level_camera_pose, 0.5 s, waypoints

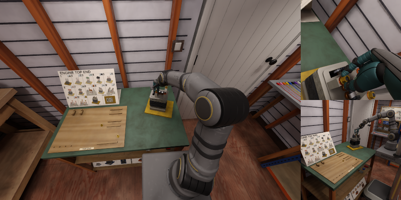R 42 516 530, 1 100 0, -29 0 96, 0, tips 4 31 105, 21 44 105, 5 37 58. Base. Camera 746, 0 76 65, 100 0 0
R510629382501600500471500596000t500500500i500500500m500500500 B500500500

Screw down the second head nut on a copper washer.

R510629383500600500471500596000t513510497i496490496m500500499
